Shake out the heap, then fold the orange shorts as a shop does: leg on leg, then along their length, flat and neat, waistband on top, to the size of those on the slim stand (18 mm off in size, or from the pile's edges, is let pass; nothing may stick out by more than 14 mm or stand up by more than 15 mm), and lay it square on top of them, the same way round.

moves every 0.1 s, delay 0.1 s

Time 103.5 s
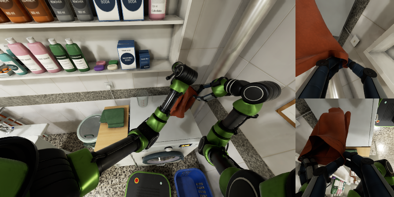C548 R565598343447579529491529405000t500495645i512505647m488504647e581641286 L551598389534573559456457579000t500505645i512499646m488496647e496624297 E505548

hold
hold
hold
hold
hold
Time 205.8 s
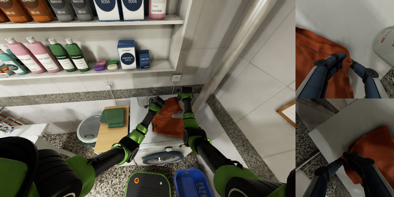C548 R572679413495597522474520406000t500497646i512504646m488507648e561637297 L510686381501599513459488590000t500509646i512495647m488495648e470647285 E505548

R502469476502501500500 L501486487503504500500
R502471473502501500500 L501486485503504500500
R503473470502501500500 L501487484503505501500
R503475467 L501488483503505501500
R504477465501501500500 L501489482504505501500
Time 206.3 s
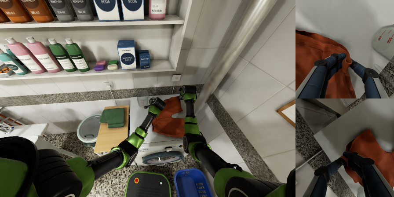C548 R573668404495597525473523407000t500497646i512504646m488507648e561643289 L510681377501598517464484592000t500509646i512495647m488495648e469649280 E505548

R504479464501501500500 L501490481504505501500
R504481462502502500500 L501491480504505501500
R504483460 L501492479503505501500
R504486458502502501500 L501493478503504501500
R504488457502502501500 L502494477503504501500
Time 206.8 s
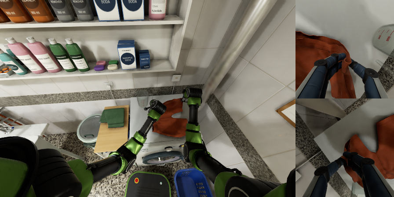C548 R575660390495596528471525408000t500497646i512504647m488507648e561649279 L511678370501598522471479593000t500509646i512495647m488495648e466652273 E505548

R504491456502503501500 L502495477503504501500
R505493456 L501497477503505501500
R505496456501503500500 L501498477503505500500
R505499456501503500500 L501499477504505500500
R504502456502503500500 L501500477504505500500
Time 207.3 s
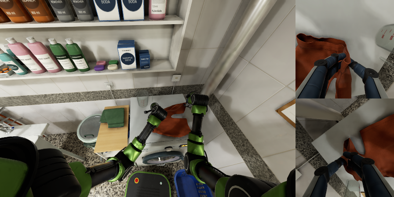C548 R578658374495595530468527409000t500497646i512504647m488507648e560655266 L512676362502597526476475594000t500509646i512495647m488495648e463655266 E505548

R505504456502503501500 L502501477504505501500
R504507457502503501500 L501502478503504501500
R504508460501503500500 L502503479503504501500
R503507470501502500500 L501503485
L500502491
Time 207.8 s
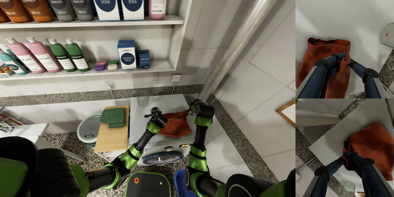C548 R580660358496594533464529411000t500497646i512504647m488507648e558658251 L513677354502595530482471594000t500509646i512495647m488495648e459657260 E505548

hold
hold
hold
hold
L499499498
